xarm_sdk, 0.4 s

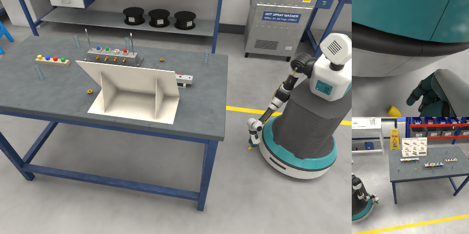R 234 -256 75, 3 -26 -97, 5 96 -26, 15, tips 15 25 124, 15 68 125, 6 43 75, -10 40 66, -22 39 60. Base. Camera 1554 246 1663, -47 -52 -71, -75 66 1
arm.set_servo_cartesian([234.1, -255.9, 75.0, -165.0, 2.3, 177.7])
arm.set_gripper_position(137)
arm.move_thumb(15.4, 25.4, 123.8)
arm.move_index(15.5, 68.5, 125.4)
arm.move_middle(6.5, 43.3, 74.6)
arm.move_ring(-10.0, 40.3, 66.3)
arm.move_little(-21.6, 39.0, 59.9)
base.move(0.0, 0.0, 0.0)

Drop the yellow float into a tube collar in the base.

arm.set_servo_cartesian([234.6, -255.9, 34.7, -164.8, 7.9, 178.2])
arm.move_thumb(15.2, 25.3, 123.8)
arm.move_index(15.4, 68.7, 125.3)
arm.move_middle(6.3, 43.8, 73.9)
arm.move_ring(-10.0, 40.3, 66.4)
arm.move_little(-20.9, 39.0, 59.5)
base.move(0.1, 0.2, 0.0)
